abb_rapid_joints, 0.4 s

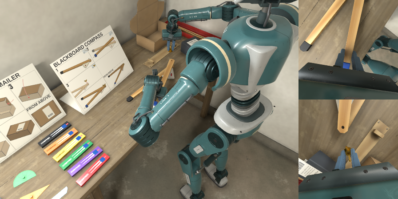R joints 75 12 -89 58 -101 80 -101, 558 -66 94, -1 1 -100, 53 85 0, 17. L joints -14 65 -19 132 -127 58 -10, 305 236 60, 25 -34 -91, -81 -59 0, 22. Torso joints 461. Base. Camera -357 776 976, 54 -40 -74, -59 -80 0
T_ROB_R: MoveAbsJ [74.9,11.7,-89.2,58.4,-100.5,80.5,-100.6], vmax, fine, tool0;
T_ROB_R: g_MoveTo 17.0;
T_ROB_L: MoveAbsJ [-14.4,64.8,-19.4,131.6,-127.3,58.4,-9.9], vmax, fine, tool0;
T_ROB_L: g_MoveTo 22.2;
Set_torso [460.8];
Set_base [0.0,0.0,0.0];

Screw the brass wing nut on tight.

T_ROB_R: g_MoveTo 0.0;
T_ROB_L: MoveAbsJ [-14.8,64.6,-19.6,131.0,-127.6,57.5,-10.4], vmax, fine, tool0;
T_ROB_L: g_MoveTo 0.0;
Set_base [-0.1,0.1,0.0];
